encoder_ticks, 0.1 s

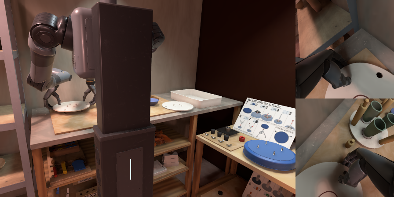R joints 56 8 -56 49 47 -80 138, 659 6 864, 8 56 -82, 1 -82 -57, 36, tips 16 23 123, 26 74 125, 6 77 125, -15 74 122. L joints 37 17 -27 62 18 -91 118, 653 221 861, 9 -39 -92, 1 -92 39, 38, tips 17 -22 123, 26 -75 125, 6 -77 126, -15 -75 122. Torso joints 757. Base. Camera -725 226 1240, 86 -45 -25, -46 -89 2
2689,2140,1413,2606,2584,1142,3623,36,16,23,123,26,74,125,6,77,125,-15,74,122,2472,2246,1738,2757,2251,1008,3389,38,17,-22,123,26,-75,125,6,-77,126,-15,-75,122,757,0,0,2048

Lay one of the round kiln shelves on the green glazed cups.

2685,2147,1423,2640,2584,1130,3634,21,16,23,123,25,68,124,6,65,123,-15,69,121,2471,2244,1745,2782,2254,991,3391,22,17,-22,124,25,-66,123,6,-63,123,-14,-68,120,757,0,0,2048
